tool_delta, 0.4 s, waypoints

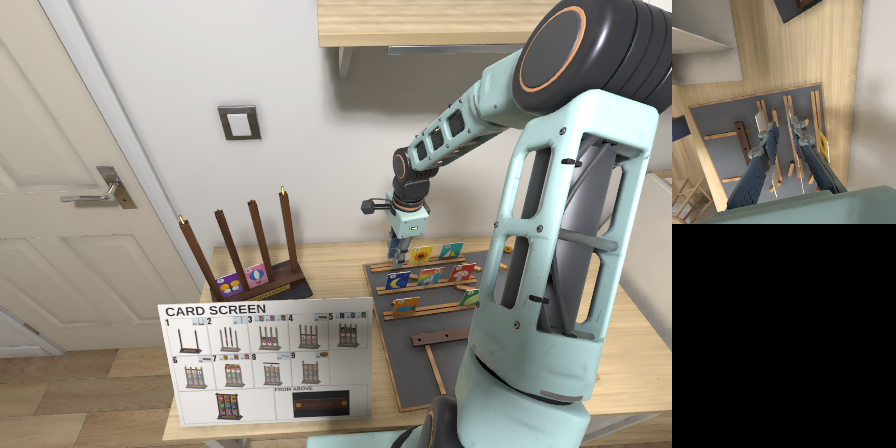R 149 640 504, 0 100 0, -23 0 97, 22. Base. Camera 831, 0 72 69, 100 0 0

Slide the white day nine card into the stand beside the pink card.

R377501549500499510500 B500500500
